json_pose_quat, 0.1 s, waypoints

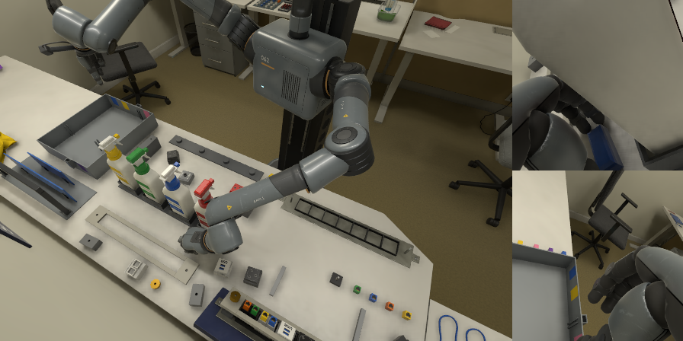R 551 -444 317, 0 -1 -100, -31 -95 1, 36, tips 17 21 124, 26 73 125, 6 73 125, -13 40 66. L 657 138 19, 1 -1 -100, -41 91 -2, 61, tips 17 -8 123, 27 -85 125, 6 -86 124, -13 -41 66. Base. Camera 755 463 794, -45 -41 -79, -67 74 0
{"right": {"position": [0.551, -0.444, 0.317], "rotation": [0.004, 0.988, -0.156, 0.002], "gripper": 0.036, "thumb": [0.017, 0.021, 0.124], "index": [0.026, 0.073, 0.125], "middle": [0.006, 0.073, 0.125], "ring": [-0.013, 0.040, 0.066]}, "left": {"position": [0.657, 0.138, 0.019], "rotation": [0.006, -0.207, 0.978, -0.008], "gripper": 0.061, "thumb": [0.017, -0.008, 0.123], "index": [0.027, -0.085, 0.125], "middle": [0.006, -0.086, 0.124], "ring": [-0.013, -0.041, 0.066]}, "base": [0.000, 0.000, 0.000]}

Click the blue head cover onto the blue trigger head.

{"right": {"rotation": [0.004, 0.988, -0.154, 0.000], "thumb": [0.016, 0.020, 0.124], "index": [0.025, 0.072, 0.125]}, "left": {"position": [0.657, 0.138, 0.015], "rotation": [0.003, -0.201, 0.980, -0.007], "gripper": 0.047, "thumb": [0.017, -0.016, 0.123], "index": [0.027, -0.078, 0.125], "middle": [0.006, -0.078, 0.124]}}
